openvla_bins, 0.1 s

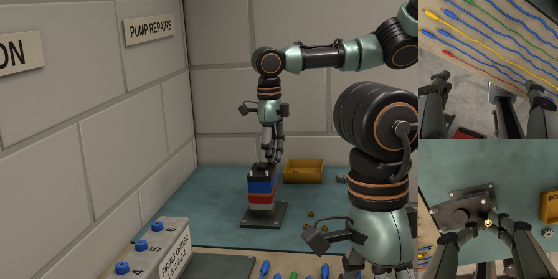R 158 41 1253, 8 96 26, 41 -27 87, 5, tips 0 -15 146, 12 7 147, -12 7 147. L 186 205 560, 8 96 26, -18 -24 95, 126, tips 0 75 145, 12 -74 147, -12 -74 147. Base. Camera 521, -8 -96 -26

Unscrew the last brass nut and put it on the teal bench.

128 128 128 125 86 117 0 128 131 126 128 125 127 128 126 127 128 128 128 128 128 128 255 128 128 128 128 128 128 128 128 128 128 128 128
